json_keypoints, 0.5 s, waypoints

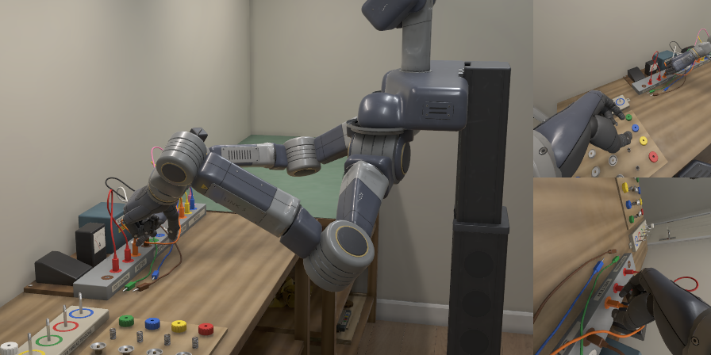R 669 -6 76, 59 0 -81, -8 100 -5, 14, tips 15 26 124, 15 67 125, 7 43 74, -10 40 64, -21 39 59. L 458 400 233, -9 -49 -87, -99 17 0, 14, tips 14 -26 124, 15 -67 125, 7 -43 74, -10 -40 66, -21 -39 60. Base. Camera -71 1728 681, 23 -94 -24, -97 -24 0
{"right": {"points": [598.9, -6.3, 173.1, 670.6, -22.8, 76.7, 667.8, 11.4, 74.9], "thumb": [15.2, 25.9, 124.4], "index": [14.9, 67.0, 125.3], "middle": [6.7, 43.4, 73.6], "ring": [-10.0, 40.4, 64.0], "little": [-21.3, 38.9, 59.0]}, "left": {"points": [468.1, 459.3, 336.8, 441.3, 403.3, 232.8, 474.5, 397.5, 232.8], "thumb": [14.5, -26.5, 123.8], "index": [14.7, -67.2, 125.0], "middle": [6.7, -43.1, 74.2], "ring": [-10.0, -40.3, 66.0], "little": [-21.1, -38.8, 59.8]}, "base": [0.0, 0.0, 0.000]}

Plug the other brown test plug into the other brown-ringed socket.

{"right": {"points": [601.0, 19.1, 231.2, 647.0, -11.9, 123.4, 653.5, 21.4, 121.9], "thumb": [15.2, 26.0, 124.4], "index": [14.9, 66.3, 124.8], "middle": [6.7, 43.3, 73.8], "ring": [-10.0, 40.5, 64.8], "little": [-21.0, 39.0, 59.1]}, "left": {"points": [468.4, 458.0, 337.2, 441.8, 403.1, 232.4, 474.8, 397.3, 232.5], "thumb": [14.6, -26.4, 123.8], "index": [14.5, -68.0, 126.0], "middle": [6.6, -43.2, 74.4], "ring": [-10.0, -40.6, 65.9], "little": [-20.8, -38.8, 59.9]}, "base": [-0.1, 0.0, 0.000]}
